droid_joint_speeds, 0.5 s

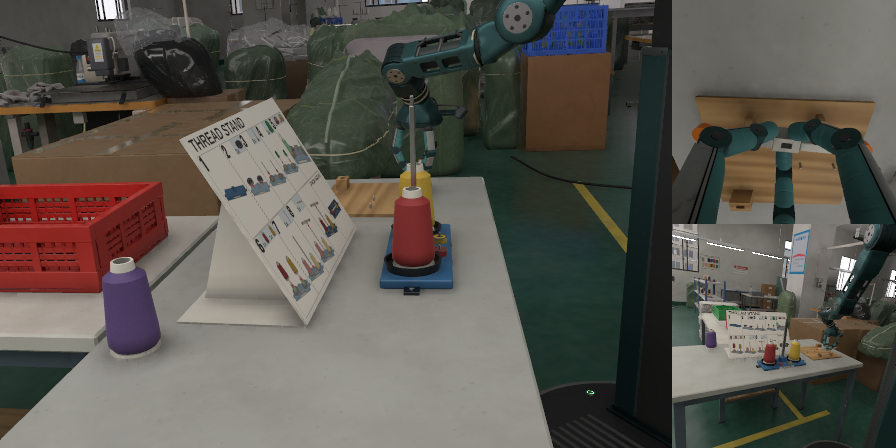R joints 59 29 51 -40 -87 -78, 248 -414 814, 0 0 -100, 91 40 0, 17, tips 0 -16 150, 12 7 150, -18 11 152. Torso joints 769. Base. Camera 1055 773 1145, -42 -85 -30, -89 46 -6

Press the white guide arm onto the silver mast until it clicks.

[-0.01, 0.00, 0.02, 0.00, -0.03, 0.01, 0.99, -0.002, 0.006, -0.004, -0.010, -0.002, -0.004, 0.008, -0.006, -0.008, 0.000, 0.000, 0.000, 0.000]
